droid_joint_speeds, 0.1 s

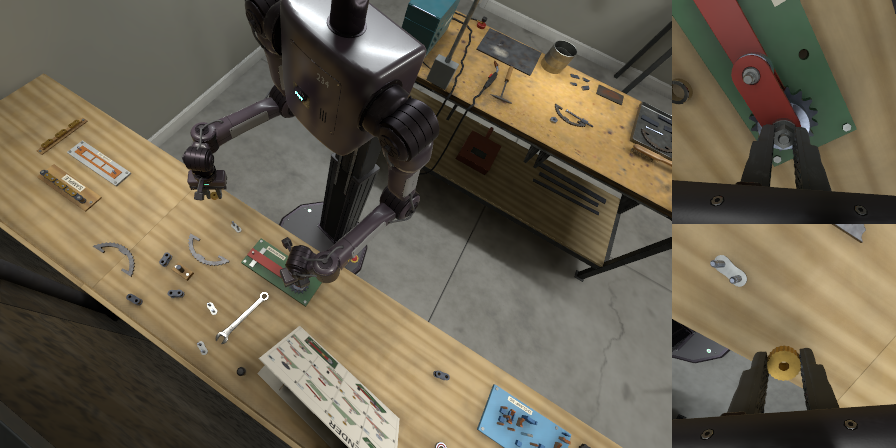R joints -11 -1 7 101 -50 -90 -9, 376 -203 918, 0 0 -100, 79 -61 0, 26. L joints -14 8 2 99 -59 -80 -49, 339 212 883, -1 0 -100, -95 31 1, 16. Torso joints 943. Base. Camera 538 428 1967, -36 -24 -90, -74 67 11

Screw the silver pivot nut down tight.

[0.00, 0.00, 0.00, 0.00, 0.00, 0.00, 0.00, 0.85, 0.03, 0.02, -0.01, -0.02, -0.09, 0.01, -0.10, 0.93, 0.000, 0.000, 0.000, 0.00]
